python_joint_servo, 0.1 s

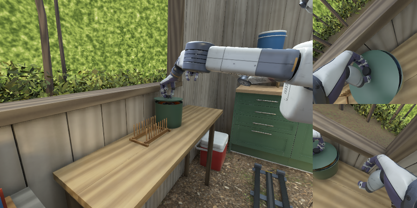R joints 72 48 -42 94 67 -86 38, 631 -263 285, 1 26 -97, 100 0 1, 38, tips 15 21 125, 24 73 126, 6 73 125, -10 41 66, -21 39 60. L joints 97 12 -96 72 66 -69 62, 685 -13 192, -1 0 -100, -100 8 1, 22, tips 16 -27 124, 24 -65 126, 6 -63 125, -10 -43 56, -22 -42 51. Torso joints 655. Base. Camera 226 785 362, 55 -80 -24, -82 -57 0
right.servo_j([1.250, 0.846, -0.737, 1.635, 1.163, -1.492, 0.671])
right.gripper.move(0.038)
right.move_thumb(0.015, 0.021, 0.125)
right.move_index(0.024, 0.073, 0.126)
right.move_middle(0.006, 0.073, 0.125)
right.move_ring(-0.010, 0.041, 0.066)
right.move_little(-0.021, 0.039, 0.060)
left.servo_j([1.694, 0.211, -1.667, 1.260, 1.154, -1.197, 1.079])
left.gripper.move(0.022)
left.move_thumb(0.016, -0.027, 0.124)
left.move_index(0.024, -0.065, 0.126)
left.move_middle(0.006, -0.063, 0.125)
left.move_ring(-0.010, -0.043, 0.056)
left.move_little(-0.022, -0.042, 0.051)
torso.move(0.655)
base.move(0.000, 0.000, 0.000)

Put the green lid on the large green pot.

right.servo_j([1.251, 0.845, -0.737, 1.637, 1.163, -1.493, 0.672])
right.move_index(0.023, 0.073, 0.126)
right.move_middle(0.006, 0.073, 0.126)
left.servo_j([1.675, 0.177, -1.670, 1.232, 1.134, -1.187, 1.092])
left.gripper.move(0.007)
left.move_thumb(0.018, -0.043, 0.120)
left.move_index(0.022, -0.053, 0.122)
left.move_middle(0.006, -0.059, 0.123)
left.move_ring(-0.010, -0.043, 0.055)
left.move_little(-0.021, -0.042, 0.051)
